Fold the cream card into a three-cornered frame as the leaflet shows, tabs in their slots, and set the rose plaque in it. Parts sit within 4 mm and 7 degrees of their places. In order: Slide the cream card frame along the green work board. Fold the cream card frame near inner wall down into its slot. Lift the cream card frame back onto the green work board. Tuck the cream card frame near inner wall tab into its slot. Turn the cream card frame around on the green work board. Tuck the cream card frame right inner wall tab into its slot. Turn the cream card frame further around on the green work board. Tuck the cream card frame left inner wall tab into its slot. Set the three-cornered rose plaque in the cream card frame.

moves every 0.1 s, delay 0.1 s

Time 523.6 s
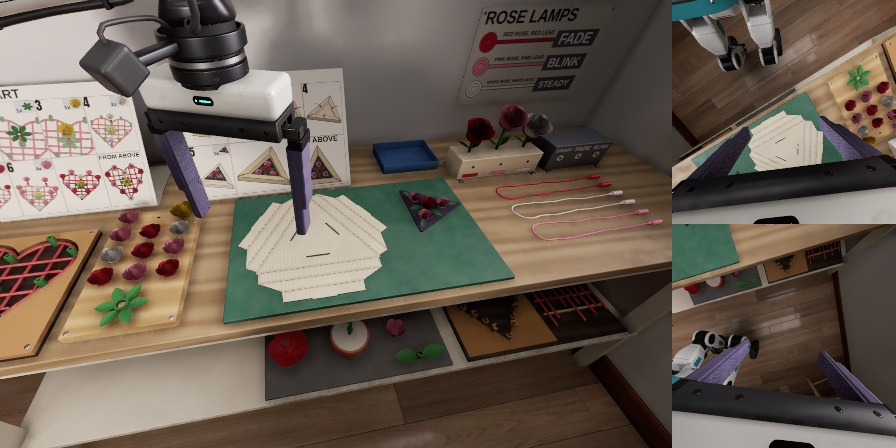C545 R629555273500600500597500477128e624501200 L473568320500600500403500523128e401512300 E513544

hold
B505500506
B518500521
R500501502 B531501536
L499502503 B536501541
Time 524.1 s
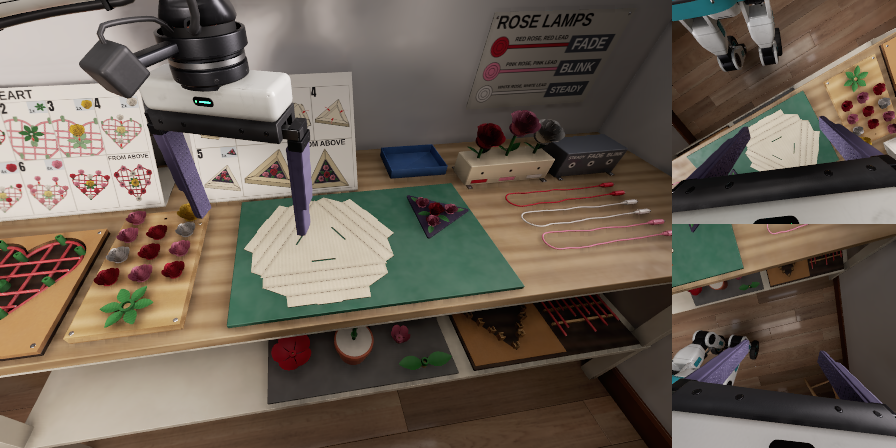C544 R629555274500600500597500477128e624501200 L473568320500600501403500523128e401512300 E513544

R499500502 B530501533
B515501517
R500499496 L501498498
hold
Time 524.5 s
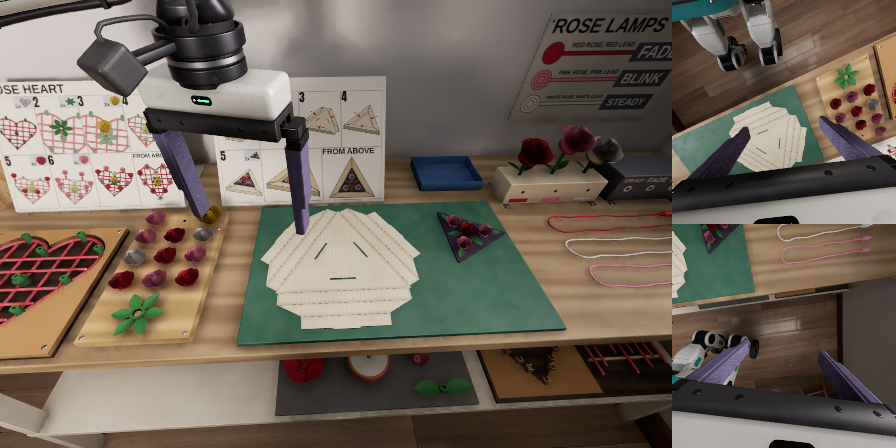C545 R629555273500600499597500477128e624500200 L473568320500600500403500523128e401512300 E513544

R501500499
L500501501
hold
hold
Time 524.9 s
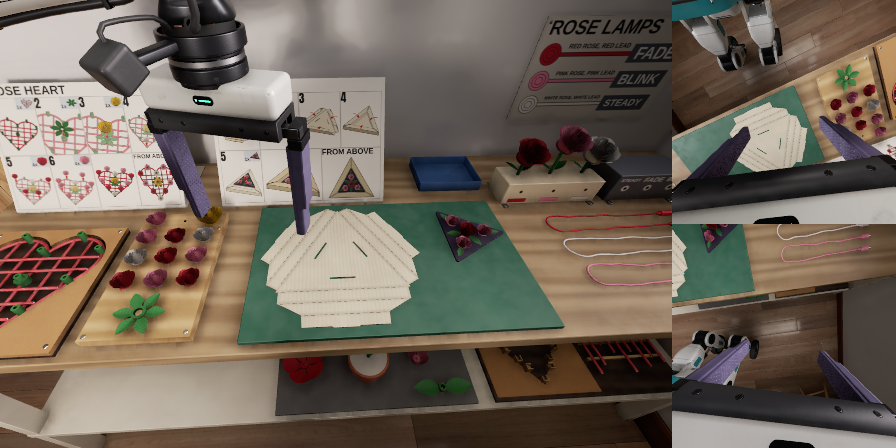C544 R629555273500600500597500477128e625501200 L473568320500600500403500523128e401512300 E513544

R488519502503488502460 L507510513499489499500
R476537505505477504460 L515521526497477498500
R472543507506473505460 L518525530497474498500
R470541506507473505500 L517524530498474498500
